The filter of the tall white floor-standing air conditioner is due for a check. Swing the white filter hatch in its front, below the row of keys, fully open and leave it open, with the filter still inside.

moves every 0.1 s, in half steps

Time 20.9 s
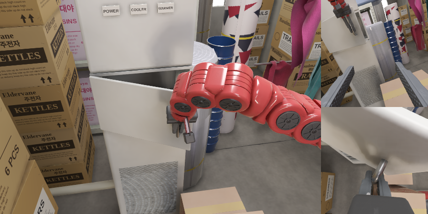C536 R509625393497589546600501506010e559570350 L536643294499507600597524499080e581615229

hold
hold
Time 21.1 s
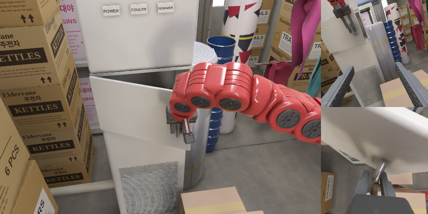C536 R509625393497589546600500506021e559569351 L536643294499507600597524499080e581615229

R506496501
hold
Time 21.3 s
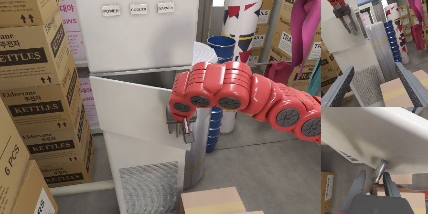C536 R509625393497589546600500506033e559569351 L536643294499507600597524499080e581615229

R506496498
R505486489498498501500
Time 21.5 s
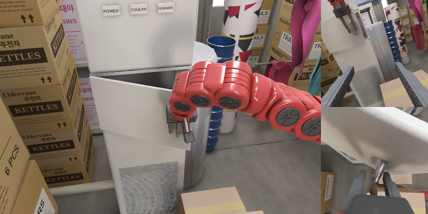C536 R509625393497589545600500506033e559569351 L536643294499507600597524499080e581615229

R507472478498494501500
R507450464500490500500
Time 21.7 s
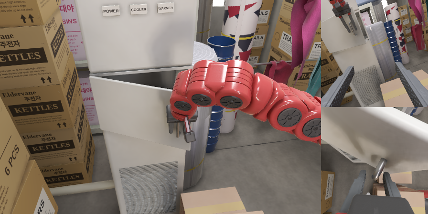C536 R509623392497589545600500507033e559568350 L536643294499507600597524499080e581615229

R505432458503484501500
R491418462509476503500
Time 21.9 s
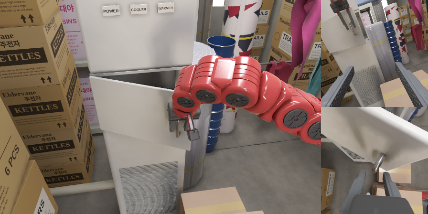C536 R509618388495589545599500511033e560566346 L536643294499507600597524499080e581615229

R479414476516470509496
R469414497522466511500
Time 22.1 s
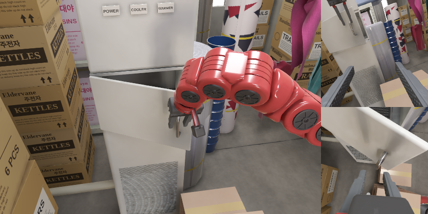C536 R507610385489587548598502520033e561565343 L536643294499507600597524499080e581615229

R467418515523464513487
R468414532523462513500
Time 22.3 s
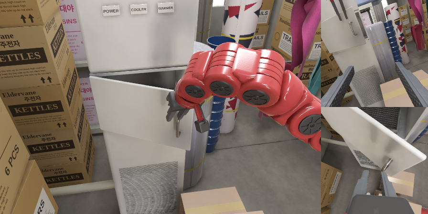C536 R504603386480583552595504531020e562565341 L536643294499507600597524499080e581615229

R476412543521460512480
R484414557518460509500
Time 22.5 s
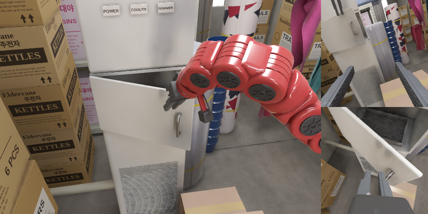C536 R502595389471579554591505542006e563566341 L536643294499507600597524499080e581615229

R493424571515458507500
R502448591511458502500
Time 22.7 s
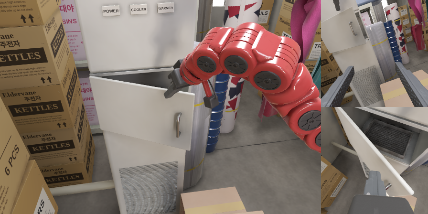C536 R500588394462576553585505553000e564565345 L536643294499507600597524499080e581615229

R511474607506460498500
R517510605502460496500e522512599
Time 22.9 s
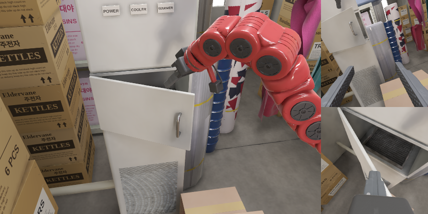C536 R501585403456575550577503563000e565566353 L536643294499507600597524499080e581615229

R518536590498460494500e532514585 Le502508503
R512558550495462493500e532524561 Le502508503
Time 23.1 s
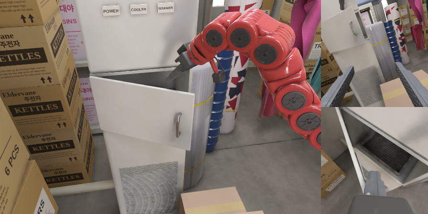C536 R502588412452576544569502572000e568567361 L536643294499507600597524499080e581615229

R504566509494464495500
R493560473494468495500
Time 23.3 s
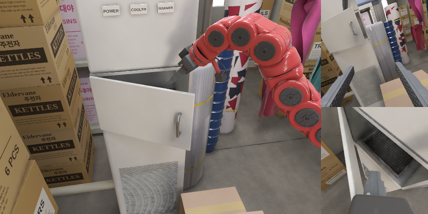C536 R503592415450577539563502578000e571569366 L536643294499507600597524499080e581615229

R487546453495470496500
R484526441497474499500
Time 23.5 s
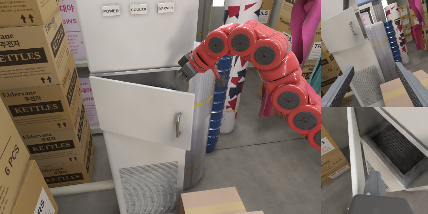C536 R501599411447579531553503585000e572572366 L536643294499507600597524499080e581615229

R482512435497478502500
R476500429499480506500
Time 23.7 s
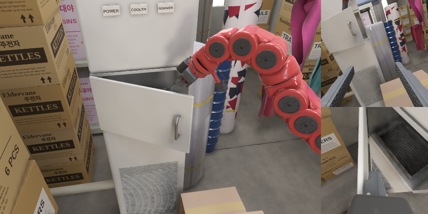C536 R500600405444579527547503588000e573574365 L536643294499507600597524499080e581615229

R469496424500480507500
R460496418503478508500
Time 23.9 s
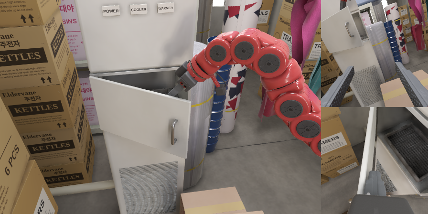C536 R497600399441578523542504591000e573575363 L536643294499507600597524499080e581615229

R453496414504478509500
R445496414505478514500
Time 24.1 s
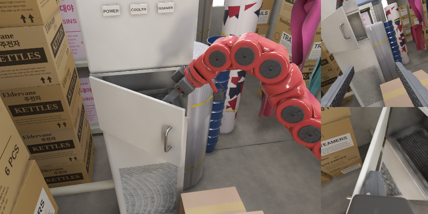C536 R493600392438576520535504593000e572576360 L536643294499507600597524499080e581615229

R439496415505480518500
R436496421506480520500
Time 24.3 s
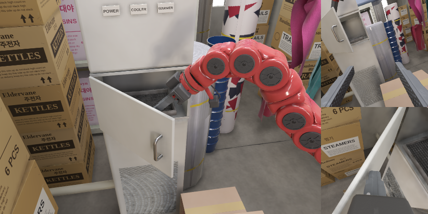C536 R488600384434573517529504596000e571578357 L536643294499507600597524499080e581615229

R429496425508482522500
R423498431506482523500
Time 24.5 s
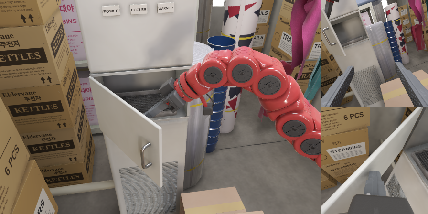C536 R482600378428568515524503597000e570580354 L536643294499507600597524499080e581615229

R416498434505482525500
R414496443504484531500
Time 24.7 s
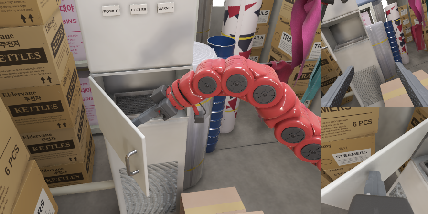C536 R474600372423563512518503598000e568582351 L536643294499507600597524499080e581615229

R410494448504486534500
R410496458505486535500
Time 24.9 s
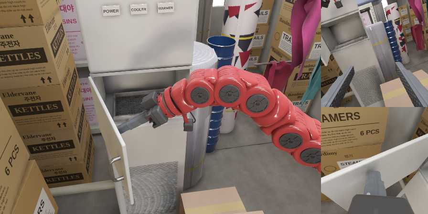C536 R466600367417555509513503599000e567584350 L536643294499507600597524499080e581615229

R409494463503486537500
R414494474504488538500
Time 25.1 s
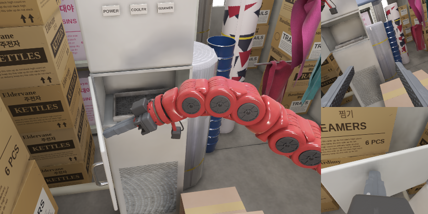C536 R458600363412547506509503600000e564586349 L536643294499507600597524499080e581615229

R420494480503490537500
R432496486503492537500
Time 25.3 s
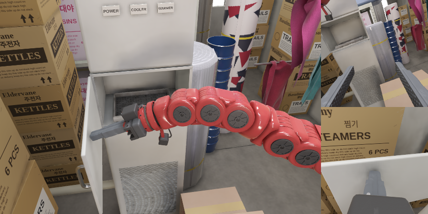C536 R450599361407537504505503600000e562587350 L536643294499507600597524499080e580615229

R444494493503494532500
R459498497502496528500
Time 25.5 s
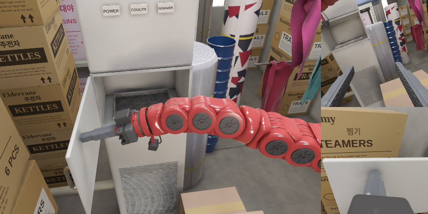C536 R445599359404528502503503600000e560589351 L536643294499507600597524499080e581615229

R470494499501498523500
R480498499501500519500
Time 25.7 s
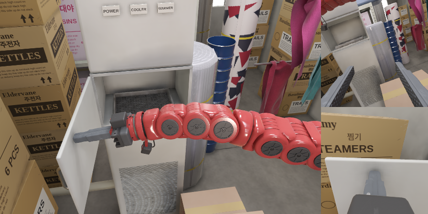C536 R441599359402521501502502600000e558591352 L536643294499507600597524499080e581615229

R486498500500500514500
R490496500501500512500
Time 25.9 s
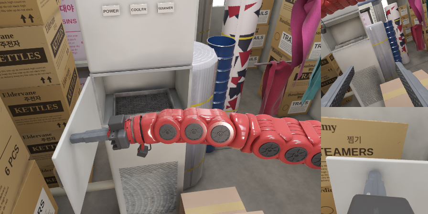C536 R439599359401516501502502600000e557592353 L536643294499507600597524499080e581615229

R494498502501498509500
hold
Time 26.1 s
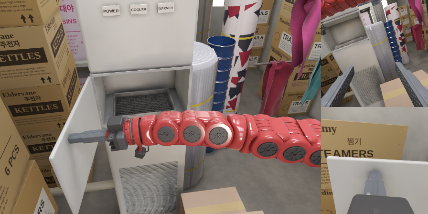C536 R438599359401513501502502600000e557593354 L536643294499507600597524499080e581615229

R501498502
hold
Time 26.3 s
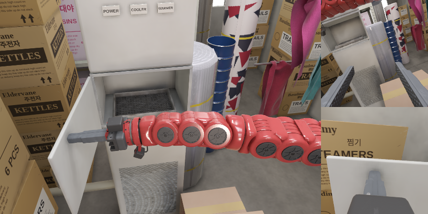C536 R438599359401512501501502600000e556594355 L536643294499507600597524499080e581615229

hold
hold
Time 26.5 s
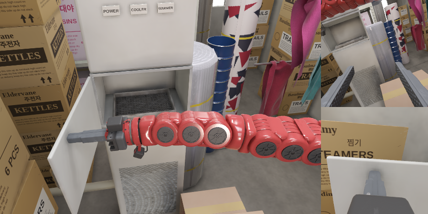C536 R438599359401512501501502600000e556594355 L536643294499507600597524499080e581615229

R513500501
R524498500499500498540
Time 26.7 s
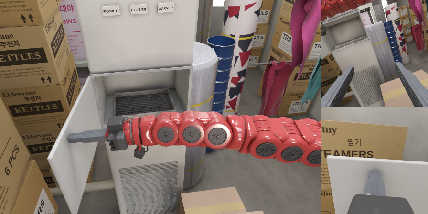C536 R439599359401513501501502600000e556594355 L536643294499507600597524499080e581615229

R540498499499500496500
R552490498500500493540
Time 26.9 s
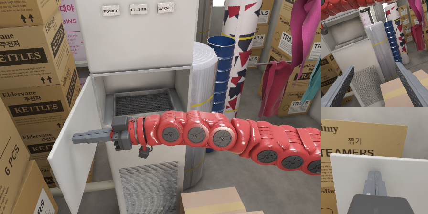C536 R442599359401514500501502600007e558598354 L536643294499507600597524499080e581615229

R567492498500500486540 L506496501
R575488499500502478540
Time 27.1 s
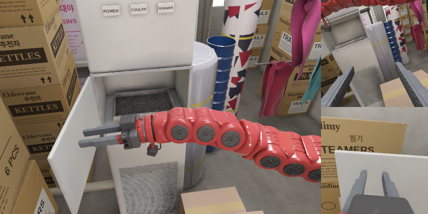C536 R448599359402519500501502600036e562602353 L536643294499507600597524499080e580615229

R581490498500502471540
R581488498500502468537
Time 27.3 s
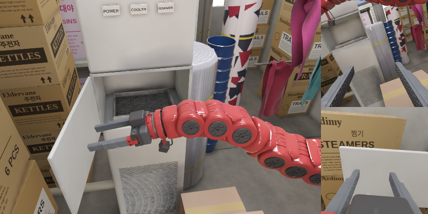C536 R455598359404527501502502600065e565602353 L536643294499507600597524499080e581615229

R572492499500500471500
R562494501500500476500
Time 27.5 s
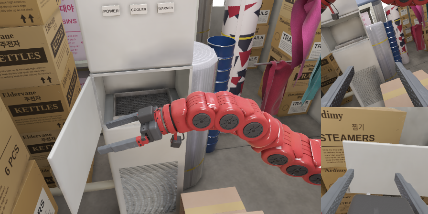C536 R461598358406535501502501600080e567601354 L536643294499507600597524499080e581615229

R544494501499500481500
R533492502500500486500
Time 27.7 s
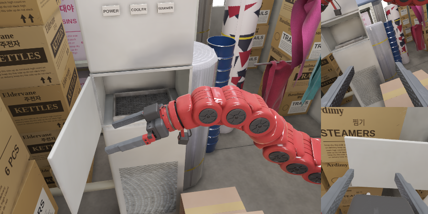C536 R465598358408540501502501600080e568600355 L536643294499507600597524499080e581615229

hold
hold
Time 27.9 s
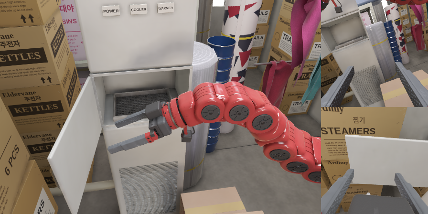C536 R466597358409542501502501600080e569598355 L536643294499507600597524499080e581615229

hold
hold
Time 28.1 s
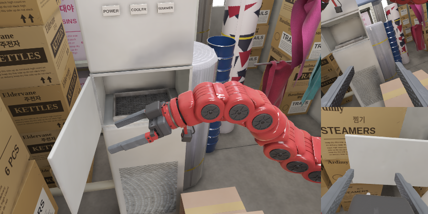C536 R466597358409542501502501600080e568598355 L536643294499507600597524499080e581615229

R503498501
hold
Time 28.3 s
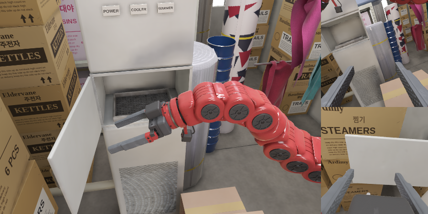C536 R466597358409543501502501600080e568598355 L536643294499507600597524499080e581615229

hold
hold
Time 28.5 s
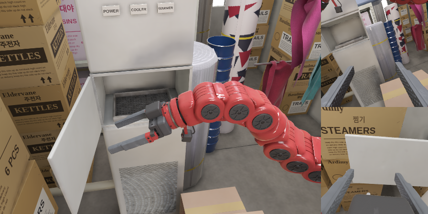C536 R466597358410543501502501600080e568598355 L536643294499507600597524499080e581615229

hold
hold
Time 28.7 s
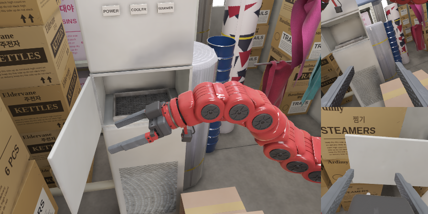C536 R466597358410543501502501600080e568598355 L536643294499507600597524499080e581615229

hold
hold
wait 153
done
